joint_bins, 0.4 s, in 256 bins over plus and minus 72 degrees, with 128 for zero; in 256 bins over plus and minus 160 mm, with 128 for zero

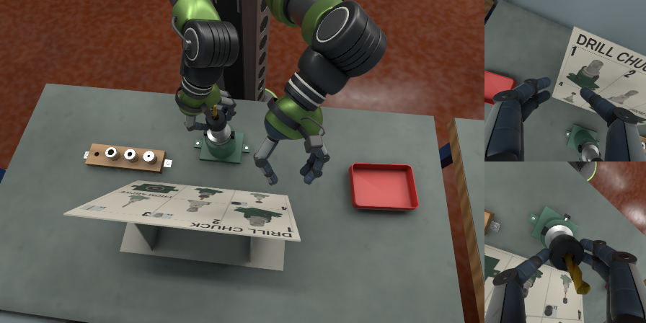R joints -58 40 47 -28 -86 -91, 419 285 160, -20 9 -98, -86 47 22, 43, tips 0 -31 145, 12 29 147, -12 29 146. L joints 46 4 111 45 -89 85, 496 514 273, 41 29 -86, 65 -76 6, 44, tips 0 32 145, 12 -30 147, -12 -30 147. Torso joints 839. Base. Camera 681 542 762, -31 -22 -93, -52 85 -3

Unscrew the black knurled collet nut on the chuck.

130 122 138 151 155 45 56 128 128 128 128 128 128 128 128 128 128 128 128 128 128 128 91 128 128 128 128 128 128 128 128 128 128 128 128 128
